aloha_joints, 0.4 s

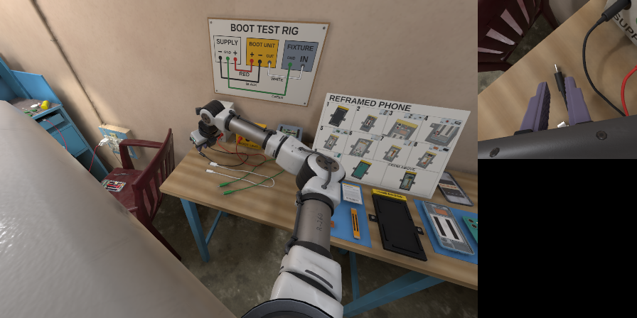R joints -7 86 -83 86 81 -70 12, 627 538 55, 7 46 -89, 99 -15 0, 20. Torso joints 610. Base. Camera 236 50 547, 59 44 -68, 60 -80 0
[-0.120, 1.508, -1.446, 1.504, 1.405, -1.220, 0.212, 0.18, 0.610, 0.000, 0.000, 0.000]

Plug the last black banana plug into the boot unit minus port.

[-0.133, 1.465, -1.480, 1.463, 1.402, -1.172, 0.125, 0.18, 0.612, 0.000, 0.000, 0.000]
